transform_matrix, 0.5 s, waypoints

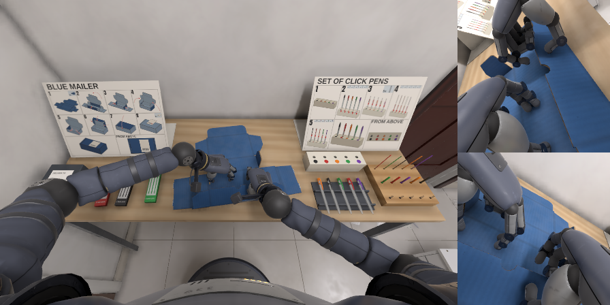R 432 -72 28, 17 18 -97, 98 2 18, 18, tips 17 24 105, 17 70 108, 6 44 74, -10 40 66, -21 39 60. L 464 28 18, 6 0 -100, -23 97 -1, 51, tips 14 -14 125, 24 -80 126, 7 -80 125, -10 -40 66, -21 -39 59. Base. Head 0 54. Camera 118 -1 671, 59 0 -81, 0 -100 0
right matrix: -0.053 0.984 0.170 0.432 0.983 0.022 0.182 -0.072 0.175 0.177 -0.969 0.028; gripper: 0.018; thumb: 0.017 0.024 0.105; index: 0.017 0.070 0.108; middle: 0.006 0.044 0.074; ring: -0.010 0.040 0.066; little: -0.021 0.039 0.060
left matrix: -0.972 -0.227 0.060 0.464 -0.227 0.974 0.002 0.028 -0.059 -0.012 -0.998 0.018; gripper: 0.051; thumb: 0.014 -0.014 0.125; index: 0.024 -0.080 0.126; middle: 0.007 -0.080 0.125; ring: -0.010 -0.040 0.066; little: -0.021 -0.039 0.059
base: 0.000 0.000 0.000
head: -0.002 0.948

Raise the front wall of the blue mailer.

right matrix: -0.148 0.977 0.154 0.445 0.975 0.118 0.187 -0.071 0.164 0.177 -0.970 0.019; gripper: 0.015; thumb: 0.015 0.026 0.107; middle: 0.006 0.043 0.074
left matrix: -0.974 -0.222 0.049 0.463 -0.221 0.975 0.015 0.034 -0.051 0.004 -0.999 0.004; gripper: 0.053; thumb: 0.016 -0.011 0.125; index: 0.024 -0.076 0.126; ring: -0.010 -0.040 0.065
